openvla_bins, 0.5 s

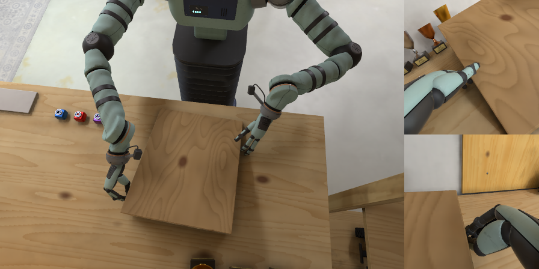R -221 187 751, 43 74 51, -74 61 -28, 0, tips 11 38 102, 20 43 105, 4 43 105. L 151 7 856, -30 29 91, 20 -91 36, 7, tips 58 -74 73, 24 -90 101, 5 -98 106. Camera 819, -1 -37 -93

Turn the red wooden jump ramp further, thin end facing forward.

128 134 126 127 127 129 0 128 128 128 128 128 128 128 128 128 124 123 130 128 130 132 26 128 128 128 128 126 127 128 128 128
